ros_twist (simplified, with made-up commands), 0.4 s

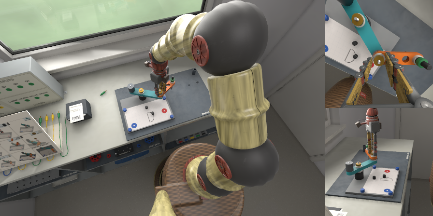R 510 149 144, -1 0 -100, 73 -68 -1, 36. Camera 39 187 875, 44 -5 -90, -10 -99 0

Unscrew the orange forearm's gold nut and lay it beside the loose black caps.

twist: {linear: {x: 0.000, y: 0.000, z: -0.001}, angular: {x: 0.00, y: 0.00, z: -0.52}}
gripper: {position: 0.019}
